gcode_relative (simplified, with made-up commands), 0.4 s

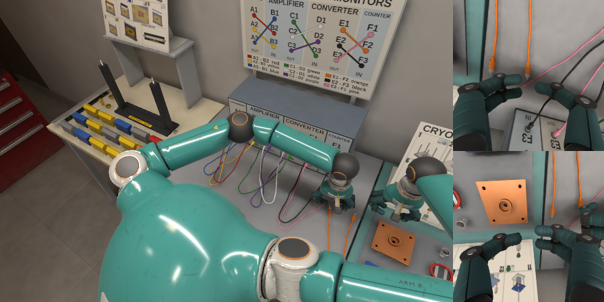R 439 -388 114, 11 4 -99, 0 100 4, 19, tips 0 -19 130, 12 17 131, -12 17 130. L 421 -236 59, 13 1 -99, -32 95 -3, 18, tips 0 18 129, 12 -17 131, -12 -17 130. Base. Camera -115 -275 868, 52 43 -74, 55 -83 -10

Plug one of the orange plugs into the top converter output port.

T1 G91 G1 X0.0 Y-1.6 Z0.2 A0.0 B0.0 C0.0 S18.9
T2 G91 G1 X-0.2 Y-1.1 Z-6.6 A0.0 B0.0 C0.0 S18.2
